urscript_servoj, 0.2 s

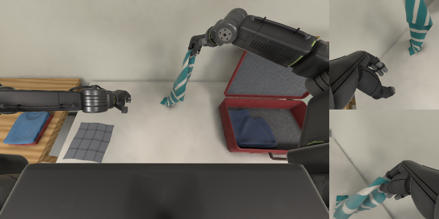R joints 91 46 -88 97 74 -51 37, 605 -123 1232, 3 18 -98, 92 38 10, 0, tips 13 38 105, 20 46 107, 1 44 106, -11 38 102, -23 40 92. L joints 94 64 -117 141 34 -65 83, 408 179 1113, 0 0 -100, -99 17 0, 34, tips 12 -16 105, 18 -63 105, 3 -63 105, -11 -63 102, -23 -64 92. Torso joints 920. Base. Head 0 60. Camera 121 0 1573, 50 0 -87, 0 -100 0
servoj([1.5825, 0.7978, -1.5386, 1.6867, 1.2985, -0.8959, 0.6373]) # right
rq_move(255) # right
set_thumb([0.013, 0.038, 0.105]) # right
set_index([0.020, 0.046, 0.107]) # right
set_middle([0.001, 0.044, 0.106]) # right
set_ring([-0.011, 0.038, 0.102]) # right
set_little([-0.023, 0.040, 0.092]) # right
servoj([1.6455, 1.1157, -2.0443, 2.4523, 0.5968, -1.1268, 1.4447]) # left
rq_move(148) # left
set_thumb([0.012, -0.016, 0.105]) # left
set_index([0.018, -0.063, 0.105]) # left
set_middle([0.003, -0.063, 0.105]) # left
set_ring([-0.011, -0.063, 0.102]) # left
set_little([-0.023, -0.064, 0.092]) # left
set_torso([0.920])
set_base([0.000, 0.000, 0.0000])
set_head([0.0016, 1.0484])

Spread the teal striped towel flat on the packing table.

servoj([1.5736, 0.8271, -1.5063, 1.6978, 1.4603, -0.8829, 0.3753]) # right
set_thumb([0.016, 0.069, 0.089]) # right
set_index([0.016, 0.027, 0.098]) # right
set_middle([0.004, 0.034, 0.101]) # right
set_ring([-0.010, 0.038, 0.102]) # right
set_middle([0.003, -0.062, 0.105]) # left
set_little([-0.023, -0.065, 0.092]) # left
set_head([0.0004, 1.0479])
